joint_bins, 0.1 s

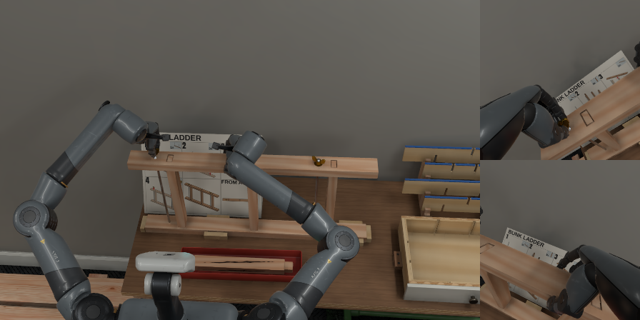R joints 76 56 -46 104 70 -78 70, 641 -61 353, 0 36 -93, 100 -1 -1, 32, tips 17 15 123, 27 81 125, 6 45 64, -14 42 57. L joints 103 67 -73 77 -94 80 -143, 643 164 393, 0 0 -100, -100 -4 0, 8, tips 17 -33 123, 24 -57 125, 6 -58 124, -13 -42 59. Torso joints 527. Base. Camera -588 -267 1692, 68 9 -73, 8 -100 -5

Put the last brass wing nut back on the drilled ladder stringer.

128 128 128 128 128 128 128 45 128 128 128 128 128 128 128 128 128 128 128 128 127 129 128 130 128 127 129 0 128 128 128 128 128 128 128 128 128 128 128 128 128 128 128 128
